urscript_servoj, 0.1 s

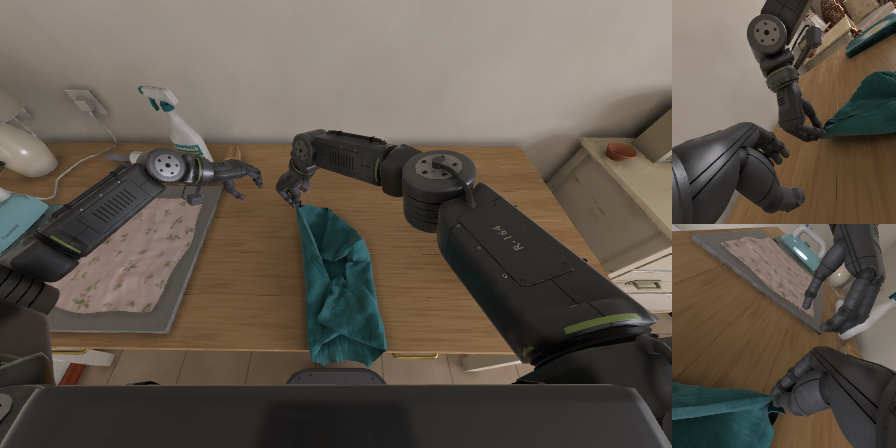R joints 80 -7 -103 42 108 -52 -35, 574 117 878, -5 -17 -98, 22 96 -18, 0, tips 11 36 104, 19 41 105, 3 42 107, -11 38 102, -23 40 92. L joints 46 56 -50 92 93 -46 -35, 569 227 937, 15 -20 -97, -60 76 -25, 40, tips 12 -13 104, 18 -66 106, 3 -66 106, -10 -66 102, -23 -67 91. Torso joints 744. Base. Head 0 54. Camera 127 2 1404, 58 0 -81, 0 -100 0
servoj([1.3985, -0.1191, -1.7976, 0.7327, 1.8807, -0.9032, -0.6034]) # right
rq_move(255) # right
set_thumb([0.011, 0.036, 0.104]) # right
set_index([0.019, 0.041, 0.105]) # right
set_middle([0.003, 0.042, 0.107]) # right
set_ring([-0.011, 0.038, 0.102]) # right
set_little([-0.023, 0.040, 0.092]) # right
servoj([0.8022, 0.9758, -0.8702, 1.6113, 1.6316, -0.8110, -0.6038]) # left
rq_move(129) # left
set_thumb([0.012, -0.013, 0.104]) # left
set_index([0.018, -0.066, 0.106]) # left
set_middle([0.003, -0.066, 0.106]) # left
set_ring([-0.010, -0.066, 0.102]) # left
set_little([-0.023, -0.067, 0.091]) # left
set_torso([0.744])
set_base([0.000, 0.000, 0.0000])
set_head([-0.0015, 0.9495])

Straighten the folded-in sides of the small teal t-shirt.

servoj([1.3374, -0.1569, -1.7157, 0.6259, 1.8572, -0.9278, -0.7357]) # right
set_thumb([0.018, 0.071, 0.082]) # right
set_index([0.015, 0.020, 0.093]) # right
set_middle([0.005, 0.028, 0.099]) # right
set_ring([-0.011, 0.039, 0.102]) # right
servoj([0.8030, 0.9767, -0.8694, 1.6121, 1.6324, -0.8120, -0.6032]) # left
set_little([-0.023, -0.068, 0.091]) # left
